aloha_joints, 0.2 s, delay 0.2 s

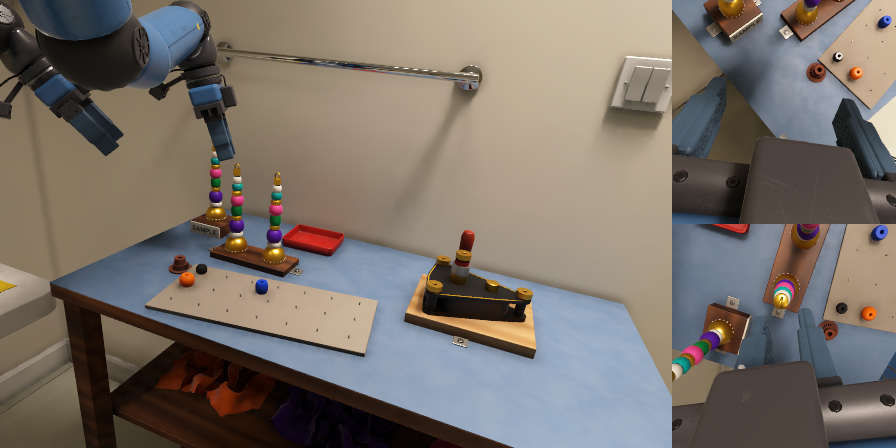R joints -26 28 76 -17 -101 80, 581 -43 219, 15 -25 -96, -85 -53 0, 26. L joints 1 -11 119 28 -80 -43, 464 120 230, 45 -45 -77, -70 -71 0, 94. Torso joints 814. Camera -67 -547 399, 86 35 -36, 41 -91 10
[0.019, -0.183, 2.081, 0.486, -1.395, -0.758, 1.00, -0.456, 0.486, 1.322, -0.304, -1.769, 1.398, 0.27, 0.814]

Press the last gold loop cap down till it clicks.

[0.019, -0.183, 2.081, 0.486, -1.395, -0.758, 1.00, -0.386, 0.555, 1.264, -0.148, -1.834, 1.620, 0.27, 0.814]
